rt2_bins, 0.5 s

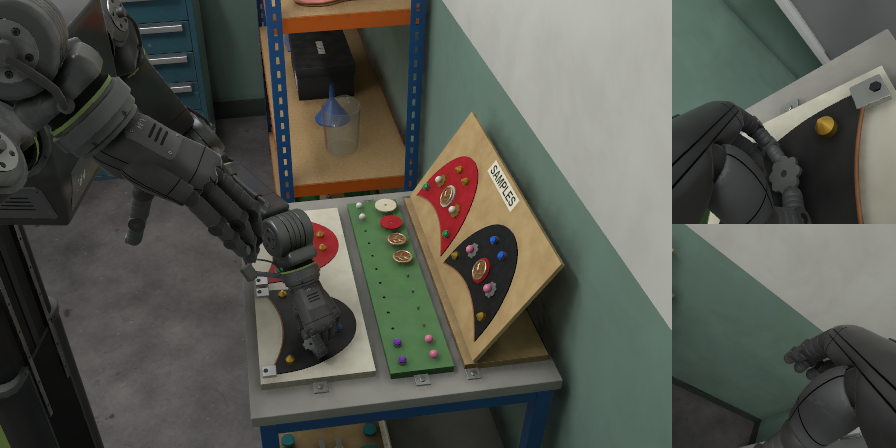R 365 -390 546, 0 0 -100, 100 0 0, 81, tips 13 -10 103, 18 89 104, 3 90 105, -11 90 102, -24 88 86. L 411 3 1, 0 0 -100, -54 84 0, 12, tips 14 -22 91, 15 -55 92, 5 -37 54, -9 -35 49, -18 -34 44. Base. Camera 517 -872 923, -5 80 -60, 100 5 -2

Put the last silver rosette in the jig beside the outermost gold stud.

0 128 128 128 128 128 128 0 128 128 128 128 128 128 128 128 128 128 128 128 128 128 128 128 128 130 128 128 128 201 128 133 129 127 121 130 128 128 128 128 128 128 128 128 128 128 128 128
